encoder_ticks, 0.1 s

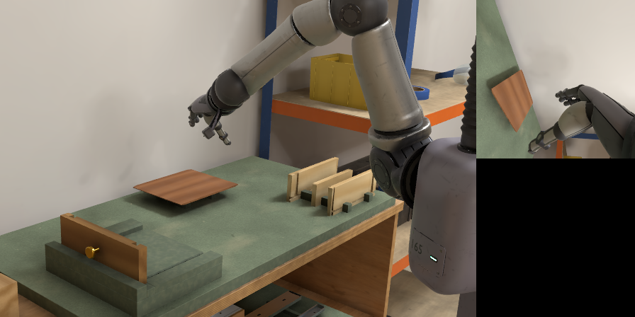R joints 162 0 -49 118 97 27 -99, 302 -542 236, -37 -45 -81, 49 -84 24, 81, tips 13 -10 103, 18 89 104, 3 90 105, -11 90 102. Torso joints 656. Base. Camera 737 798 612, -33 -90 -30, -94 34 4
3890,2050,1492,3396,3152,2353,919,81,13,-10,103,18,89,104,3,90,105,-11,90,102,656,0,0,2048

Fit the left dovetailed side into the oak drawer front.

3915,2080,1409,3367,3001,2140,1039,81,13,-10,103,18,89,104,3,90,105,-11,90,102,655,0,0,2048
